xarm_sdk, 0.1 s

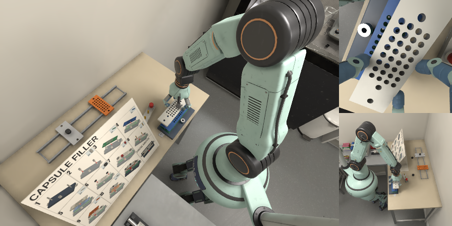R 138 -321 100, 1 3 -100, 69 -73 -1, 62, tips 0 -45 146, 29 21 145, -28 21 145. Base. Camera 335 93 812, -19 -45 -87, -98 17 13
arm.set_servo_cartesian([137.8, -320.8, 99.7, -179.5, -1.6, 43.3])
arm.set_gripper_position(368)
arm.move_thumb(0.0, -45.3, 146.3)
arm.move_index(28.7, 21.2, 145.4)
arm.move_middle(-28.1, 21.4, 145.3)
base.move(0.0, 0.0, 0.0)

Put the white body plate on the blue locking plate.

arm.set_servo_cartesian([124.8, -314.8, 94.7, -179.0, -1.3, 43.3])
arm.set_gripper_position(280)
arm.move_thumb(0.0, -28.5, 143.3)
arm.move_index(21.7, 10.3, 142.4)
arm.move_middle(-21.1, 8.4, 142.3)
base.move(-0.1, -0.1, 0.0)
